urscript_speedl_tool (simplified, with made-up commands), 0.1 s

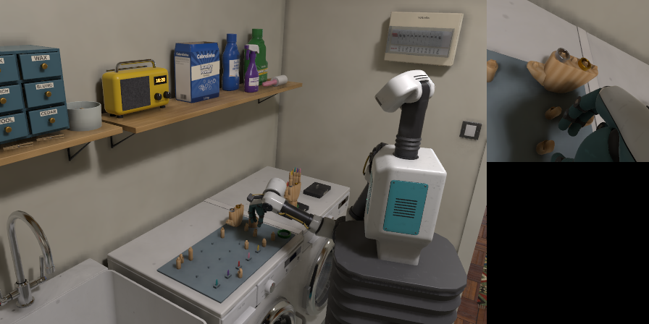R 81 835 1492, 0 100 -1, -48 0 88, 28, tips 15 26 124, 23 68 125, 7 69 125, -10 40 66, -21 39 60. Base. Camera 1761, 1 35 94, 100 -3 0

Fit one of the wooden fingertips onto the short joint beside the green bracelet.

speedl(in_tool([0.000, 0.000, 0.000, 0.00, 0.00, 0.00]), a=5)
rq_move(176)
set_thumb([0.000, 0.000, 0.000])
set_index([0.000, 0.000, 0.000])
set_middle([0.000, 0.000, 0.000])
set_ring([0.000, 0.000, 0.000])
set_little([0.000, 0.000, 0.000])
set_base([0.000, 0.000, 0.00])
